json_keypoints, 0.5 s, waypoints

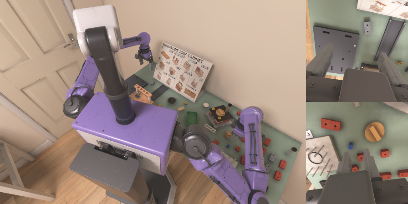R 299 -465 82, 0 1 -100, 91 -42 0, 27. L 653 175 165, 1 0 -100, -42 -91 0, 94. Base. Camera -181 -202 865, 58 24 -78, 33 -94 -5
{"right": {"points": [298.2, -465.5, 202.0, 277.1, -454.7, 82.0, 320.1, -474.6, 82.0]}, "left": {"points": [652.3, 175.1, 285.4, 628.9, 123.5, 165.3, 677.0, 226.9, 165.6]}, "base": [0.0, 0.0, 0.000]}

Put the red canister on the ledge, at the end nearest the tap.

{"right": {"points": [275.1, -565.8, 169.3, 253.3, -556.3, 49.4, 296.3, -576.2, 49.3]}, "left": {"points": [652.3, 175.4, 285.1, 629.1, 123.9, 164.9, 677.1, 227.2, 165.3]}}
